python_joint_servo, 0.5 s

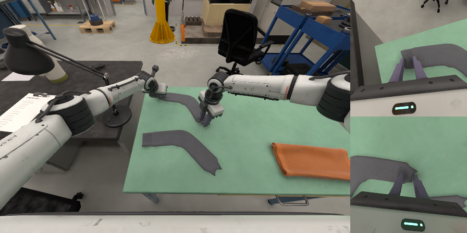R joints 83 26 -107 75 -92 66 -61, 544 -151 160, 5 2 -100, -93 -37 -6, 34. L joints 70 6 -86 36 65 -42 26, 740 84 164, 54 -17 -82, -21 -98 6, 30. Torso joints 395. Base. Head 0 52. Camera 146 0 703, 62 0 -78, 0 -100 0
right.servo_j([1.451, 0.450, -1.866, 1.303, -1.612, 1.156, -1.073])
right.gripper.move(0.034)
left.servo_j([1.220, 0.110, -1.497, 0.621, 1.139, -0.730, 0.447])
left.gripper.move(0.030)
torso.move(0.395)
base.move(0.000, 0.000, 0.000)
head.move(-0.001, 0.900)

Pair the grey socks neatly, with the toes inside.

right.servo_j([1.445, 0.429, -1.860, 1.261, -1.604, 1.159, -1.094])
right.gripper.move(0.024)
left.servo_j([1.221, 0.100, -1.500, 0.623, 1.127, -0.733, 0.465])
left.gripper.move(0.022)
head.move(-0.003, 0.899)
